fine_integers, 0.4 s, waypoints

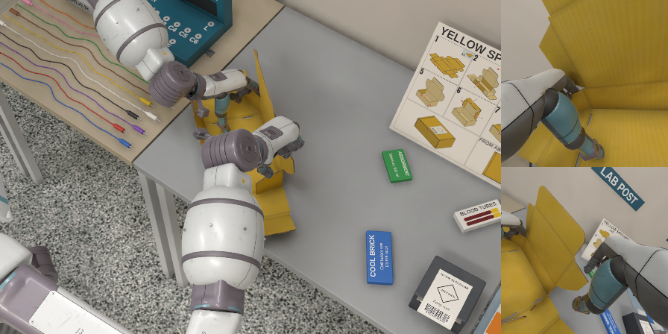R 714 -143 207, 21 4 -98, 90 37 21, 40, tips 21 15 153, 21 96 155, 9 54 92. L 735 130 36, 29 -12 -95, -91 -35 -23, 78, tips 26 11 151, 21 -121 155, 9 -55 93. Base. Camera 326 -899 1483, 21 50 -84, 92 -39 0
71370,-14300,20725,16626,24722,2208,3986,2107,1456,15344,2146,9588,15481,851,5376,9184,73465,12984,3641,-24791,17488,-4830,7849,2577,1106,15138,2143,-12106,15460,866,-5461,9303,0,0,0

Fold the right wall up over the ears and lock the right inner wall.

64962,-21144,14778,20611,25759,2206,4982,2121,905,15351,2172,10248,15488,849,5424,9200,73684,12737,1972,-24564,17536,-4841,6402,2569,887,15172,2342,-11205,15658,847,-5502,9346,8,1,-5
